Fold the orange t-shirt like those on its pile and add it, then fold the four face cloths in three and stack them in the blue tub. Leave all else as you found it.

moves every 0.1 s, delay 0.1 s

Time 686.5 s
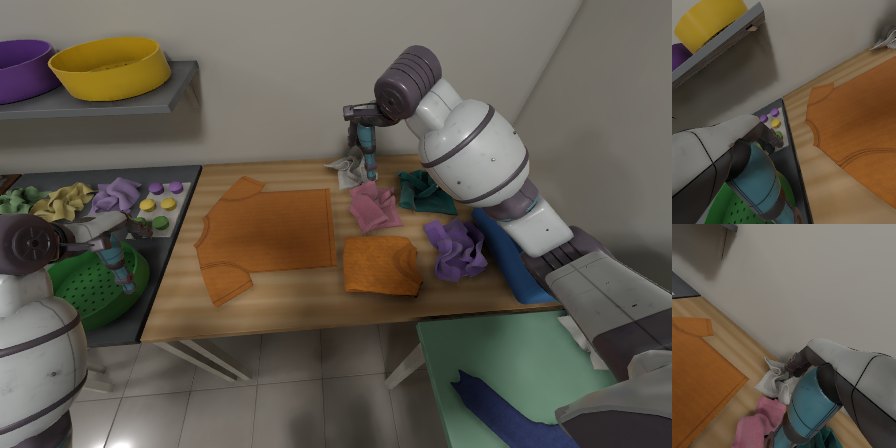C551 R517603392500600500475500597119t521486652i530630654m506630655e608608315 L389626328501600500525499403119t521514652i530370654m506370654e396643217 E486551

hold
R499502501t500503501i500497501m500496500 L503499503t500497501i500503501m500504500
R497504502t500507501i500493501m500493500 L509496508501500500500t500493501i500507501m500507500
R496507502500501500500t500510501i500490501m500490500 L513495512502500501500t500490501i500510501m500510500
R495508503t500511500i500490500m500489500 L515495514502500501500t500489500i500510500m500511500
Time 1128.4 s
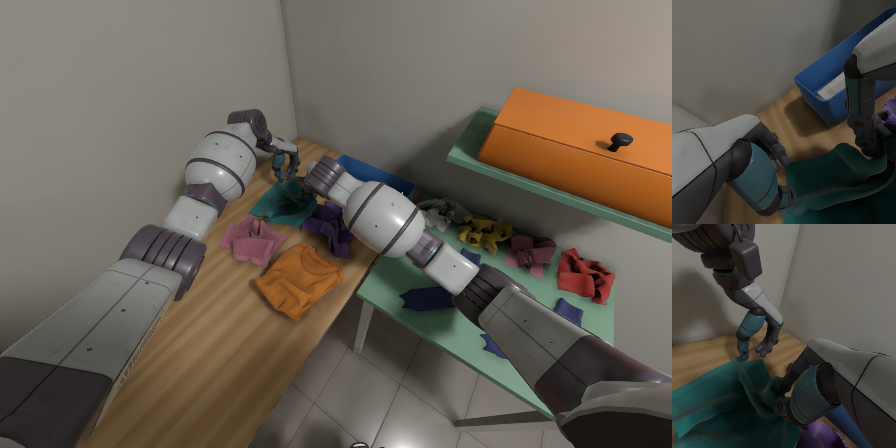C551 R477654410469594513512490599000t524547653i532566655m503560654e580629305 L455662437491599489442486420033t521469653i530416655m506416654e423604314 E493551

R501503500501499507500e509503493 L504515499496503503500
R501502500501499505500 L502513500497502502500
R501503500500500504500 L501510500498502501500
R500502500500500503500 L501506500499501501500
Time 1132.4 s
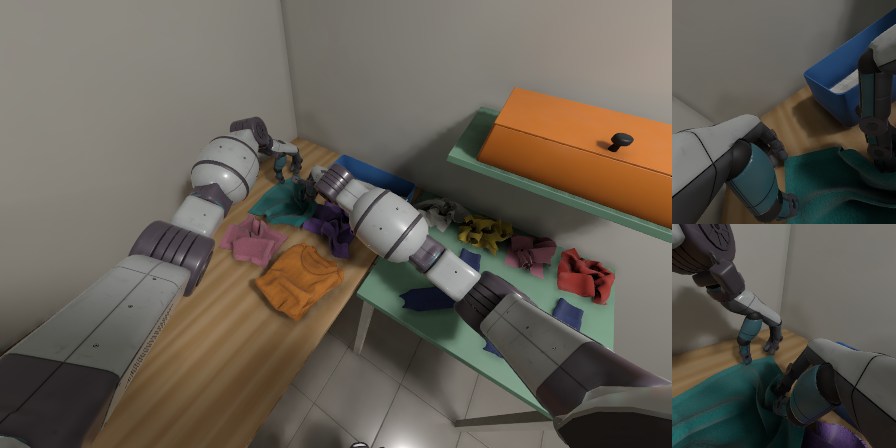C551 R476660415460591514512490599000t524547653i532566655m503560654e580631303 L456665444500600500446500416056t521480653i530403655m506404654e424608312 E493551

L501500499501499499500
hold
hold
hold
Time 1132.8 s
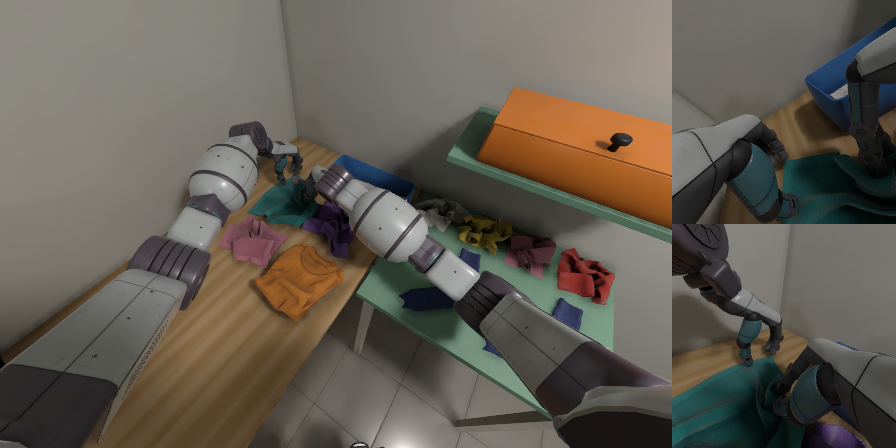C551 R476660415460591514512490599000t524547653i532566655m503560654e580631303 L456665443501600502448502415055t521480653i530404655m506404654e423609311 E493551

L501500497500501500500t500499500i500501500m500501500
L503501495500502500500t501498500
L503503494500503500500t501492499i500505499m500503499
L504504494501504500500t500499500i500501500m500501500
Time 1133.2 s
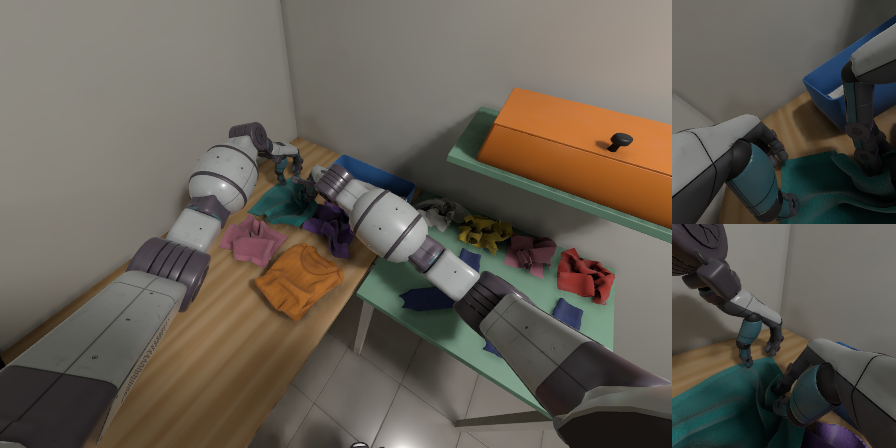C551 R476660415460591514512490599000t524547653i532566655m503560654e580631303 L457665442501600502446502416053t521479653i530405655m506405654e423611310 E493551

L502506496501504500500t500493500i500505500m500503500
L501509498t500503501i500499501m500500501
L500509500t500502500i500499500
L501508500m500499500
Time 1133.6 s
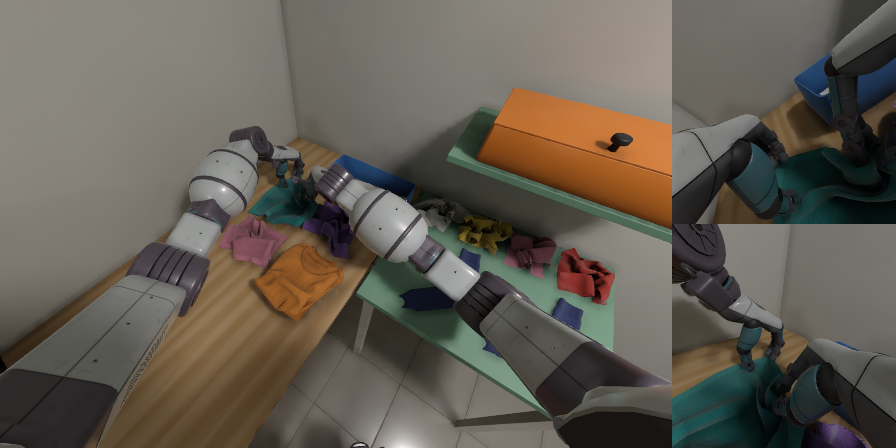C551 R476660415460591514512490599000t524547653i532566655m503560654e580631303 L458668441501600503443503418047t521475653i530408655m506407655e423612309 E493551

L500505500t500502500
hold
hold
hold
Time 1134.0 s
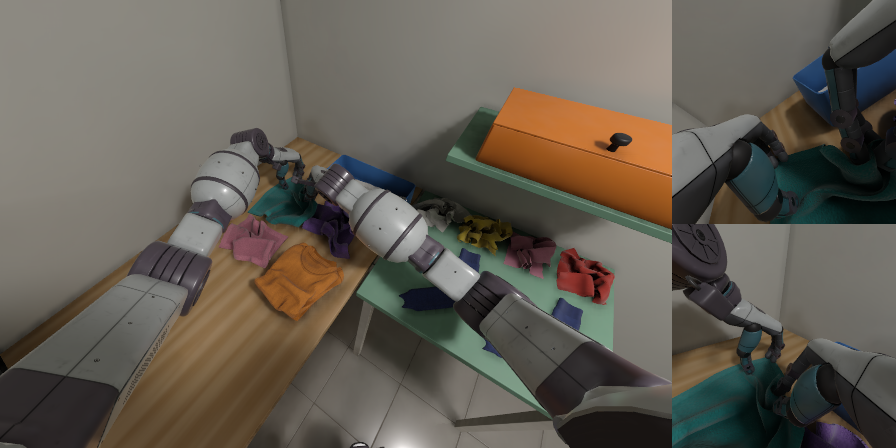C551 R476661415460591514512490599000t524547653i532566655m503560654e580631303 L458669441501600503443503418050t521477653i530406654m506407654e423612309 E493551

L499504498t500499500i500501500m500502500
L498504497t500496500i500505500m500505500
L497504497t500496500
L497504497t501497500i500505500m500505500
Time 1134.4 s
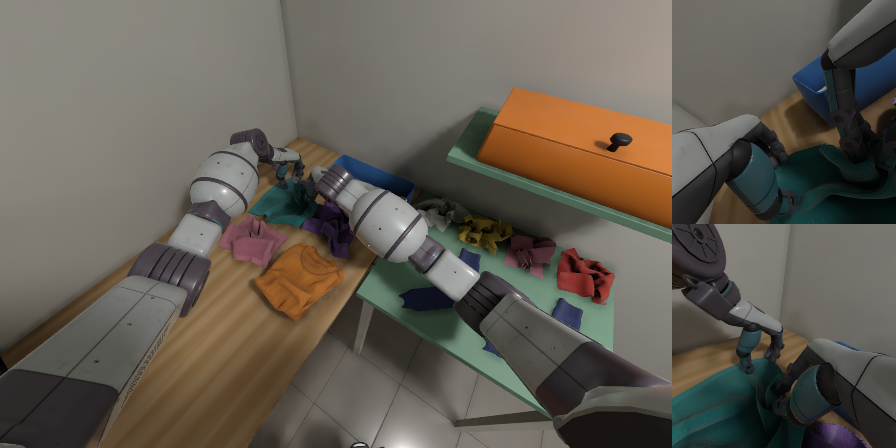C551 R476661415460591514512490599000t524547653i532566655m503560654e580631303 L457669440501600503443503418043t521473653i530410654m506411654e422612309 E493551

L498504497t500497500i500505500m500505500
L498504497t500498500i500505500m500505500
L498504497t500498501i500505500m500505500
L497504497t501498501i500505500m500505500
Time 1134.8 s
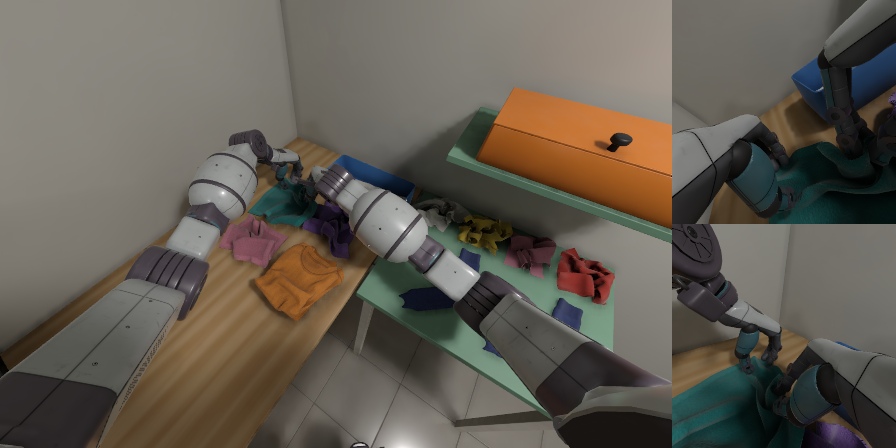C551 R476660415460591514512490599000t524547653i532566655m503560654e580631303 L457669439501600503443503418033t520469653i530415655m506416654e421613308 E493551

L497504497t501498501i500505500m500505500
L497504497t501497500i500505500m500505500
L497504497t501497500i500505500m500505500
L497504497t501497500i500505500m500505500
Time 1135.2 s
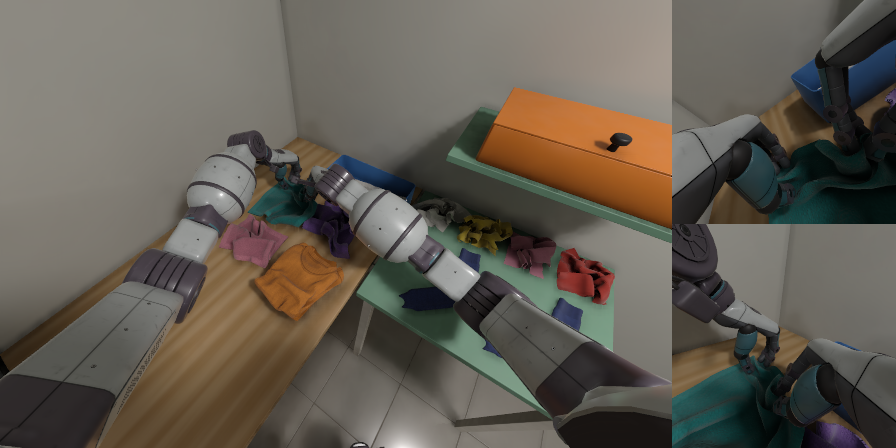C551 R476661415460591514512490599000t524547653i532566655m503560654e580631303 L456669438501600503443503418022t521464653i530421655m506422654e420614306 E493551

L497504497t501497501i500505500m500505500
L497504497t500498501i500506500m500505500
L497504497t500497501i500506500m500505500
L498504497t500496500i500506500m500505500
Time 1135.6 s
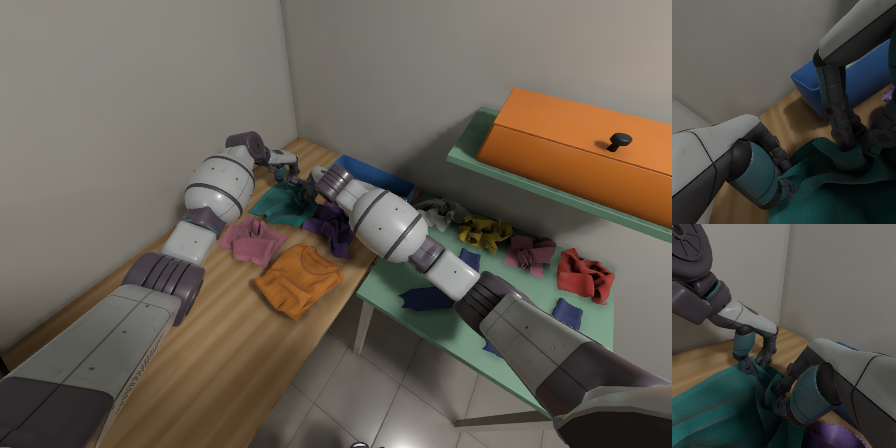C551 R476660415460591514512490599000t524547653i532566655m503560654e580631303 L455669437501600503443503418010t521458653i530427655m506429655e419615306 E493551

Lt500496500i500506500m500505500
Lt500496500i500508499m500505500
Lt500495500i500508499m500505500
Lt501494500i500508499m500506500
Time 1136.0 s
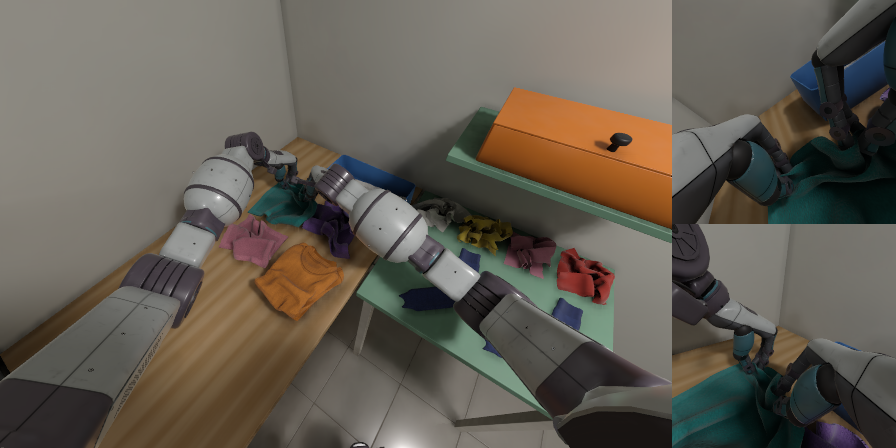C551 R476660415460591514512490599000t524547653i532566655m503560654e580631303 L455669437502600503443503418003t521456654i530432656m506434655e419615305 E493551

Lt501498499i500505499m500501499
Lt502484495i499513495m501506497
Lt503470489i499521491m501511495
Lt505461483i499527487m501514493
Li498526488
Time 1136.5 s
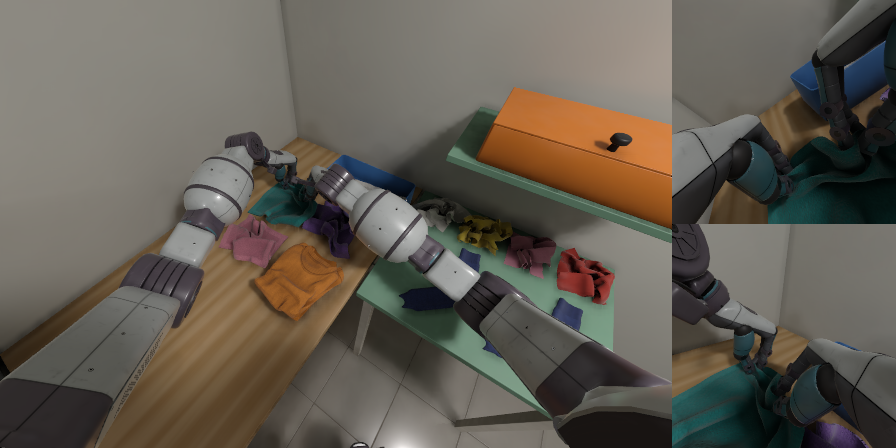C551 R476660415460591514512490599000t524547653i532566655m503560654e580631303 L455669436501600503443503418000t521455654i532436655m506437655e419615305 E493551

hold
L499504500
hold
R500501501500501499500 L499502500500501499500
R501500500500503499500 L498497499499502497500
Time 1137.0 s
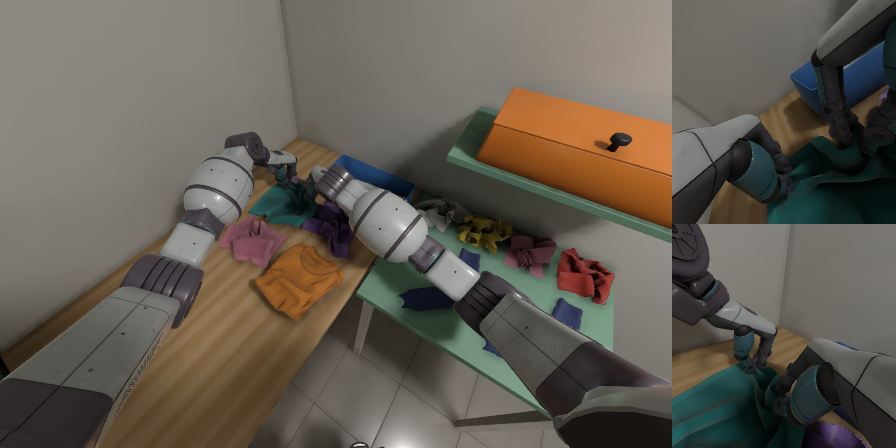C551 R476660415461591514513490599000t524547653i532566655m503560654e580631303 L455669436502600503442503418000t520454654i530436655m505437654e419615305 E493551

R502499499500506498500 L497491499499502495500e493496501
R503498499500507498500 L497486499499502494500
R503497499500508497500 L497483499499502494500
R505497498500509497500 L498482498499502493500
